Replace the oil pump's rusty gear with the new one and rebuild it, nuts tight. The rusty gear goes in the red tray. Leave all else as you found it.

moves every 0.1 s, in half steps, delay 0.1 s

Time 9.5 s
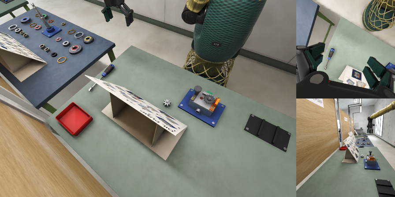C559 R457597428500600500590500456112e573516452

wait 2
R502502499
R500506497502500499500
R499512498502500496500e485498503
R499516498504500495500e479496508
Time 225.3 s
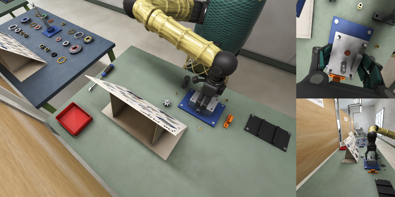C559 R557649336500600500562501579079e481580428

R500460500
R501446502e503482508
R506446498500498500500e507484503
R527452486500482500500e523486484
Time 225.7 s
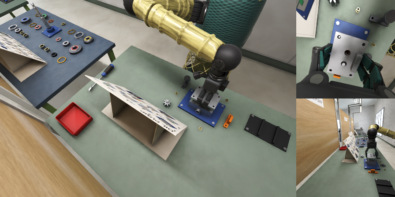C559 R557641336500600499561501579079e482577430

R552460473500466500500e538494463
R574480459501452502500e551504444
R584500452500444500500e560514432
R588512452500440500500e562522431
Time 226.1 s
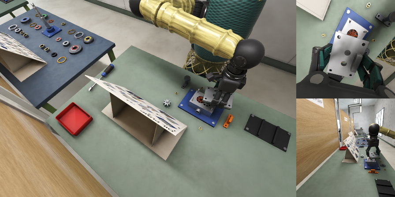C559 R569635329500600500536500593079e489576422

R588512452497440500500e563524433
R590516450497440500500e567524435
R590518450499442498500e569530435
R588520451500442500500e573534438
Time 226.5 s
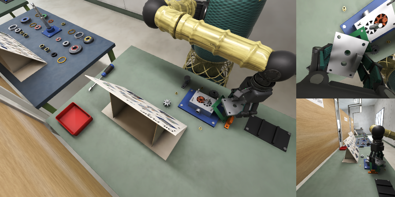C559 R589638319500600500492500600079e504581407

R587522453497440500500e574534442
R587526453497440500500e576532448
R585530454497444500500e577536450
R583538455497446500500
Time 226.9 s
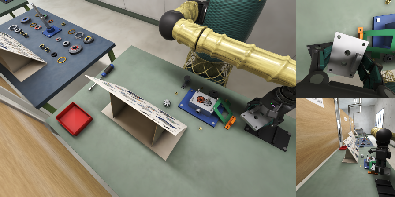C559 R607644308500600501449500586079e520589395

R576548458497448500500
R558558468497460500500e554544466
R539560479497474500500
R519548489499486498500
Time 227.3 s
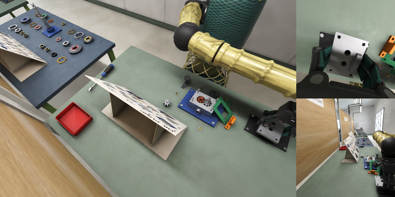C559 R622655300500600500424500564079e536597386

R505530497500496500500
hold
R498502501
hold
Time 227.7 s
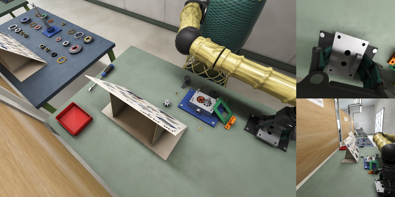C559 R624661300501600500421500561079e538601384

hold
R500502500500500500514
hold
hold
hold
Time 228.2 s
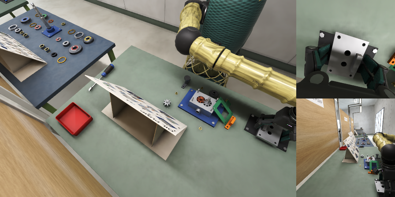C559 R624661299501600500421501562094e538602384

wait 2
R496476505501500502500
R489452513503500505500e502476506
R473440534512502513500e503464510
R457450553521504522500e502458513
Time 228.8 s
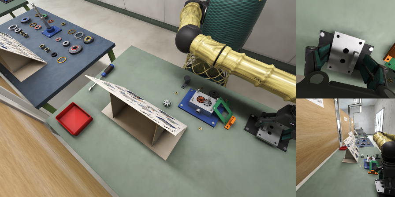C559 R623656301499600501421499562094e538599385

R449464559523506528500e502454516
R445480564525506529460e510438520
R446492566525506529460e517424527
R445498567525506529460e525420529
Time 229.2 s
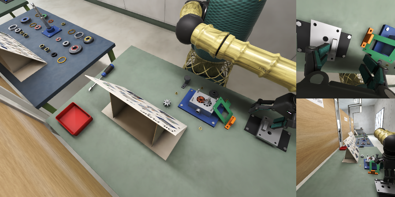C559 R612648313481597517426475562093e538588389

R445502567525506529465e531426527
R447504563527506527500e536432526
R455512554522504524500e537448520
R466518542516502518500e535462514
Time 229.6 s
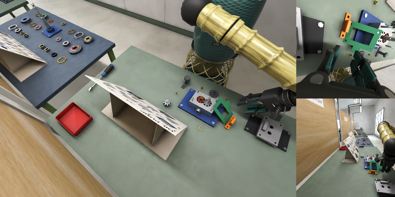C559 R600649327464587534436450558041e543572395

R481512521510502510500e522480506
R492504506
hold
hold
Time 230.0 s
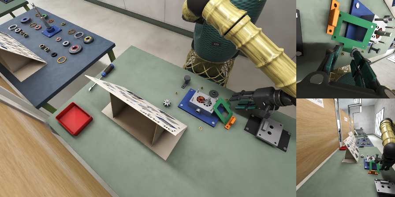C559 R596651332457580541442441555042e548567397

R494512509
R484526516500500503500
R480528517
R485522513
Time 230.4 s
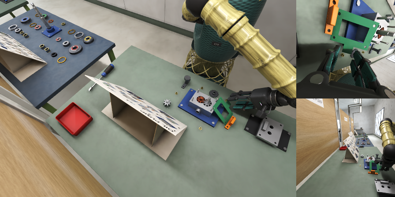C559 R594654334456580541442440555041e546567397

R493512507
hold
hold
R500500500500500500460
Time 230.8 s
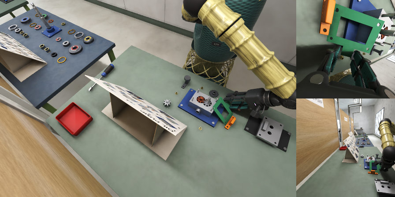C559 R592657336456580541442440555042e545567397

R500500500500500500460
R500500500500500500463
hold
hold
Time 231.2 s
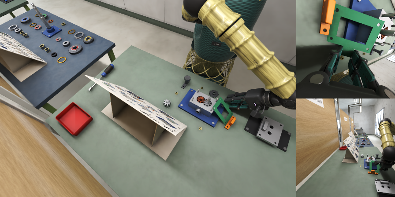C559 R592657336456580541442440555028e545567397

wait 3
R500484500
R500466500
R500456500
R498454501499500498500e510466520
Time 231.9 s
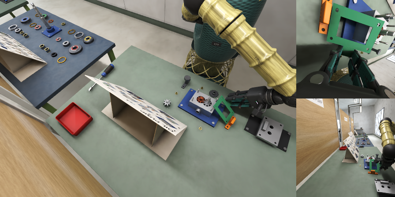C559 R592652336456580541442440555028e545565398

R487446509494498492500e496444542
R474440519487496485500
R460450526480496475500
R451468528476496470500
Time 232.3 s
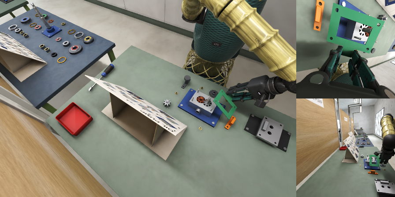C559 R588641338462586534437449558028e542555407

R449478529476496470500
R451482531475496471500
R451486531473494470500
R451490531476494470500e379512582
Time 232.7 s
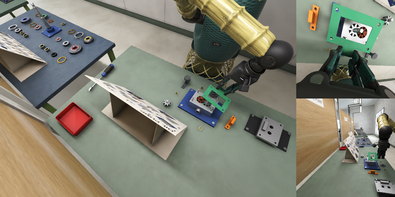C559 R577637345481597516426476563028e518549423

R455500527479496474500
R464510521484496477500
R482508513491498487500
R495504503
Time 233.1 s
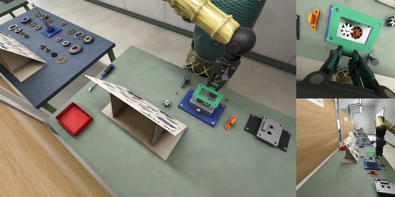C559 R568637350499600501421499562028e495552439

hold
hold
hold
hold
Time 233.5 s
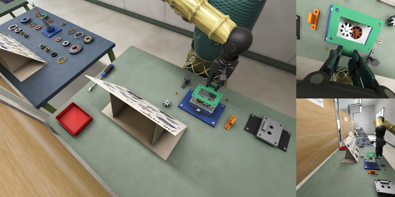C559 R568637350500600500422500562028e493553440

R499512498
R499522498
R500524497
R500518497
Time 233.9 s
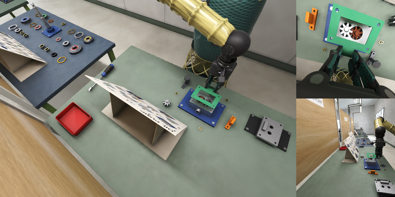C559 R567641350500600501422500562028e493554439

R500514500
R500510500
R500506500
hold
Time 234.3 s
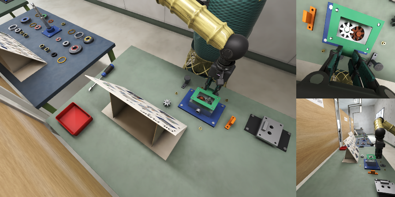C559 R567643349500600500421500562028e493555438

hold
hold
R500510500
R501520502
R500524500
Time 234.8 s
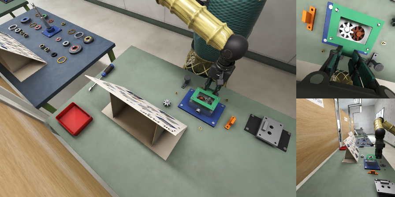C559 R567644349500600500421500562028e493555438

R500520500500500500500e494514492
R500516500
R500512500
R501506502
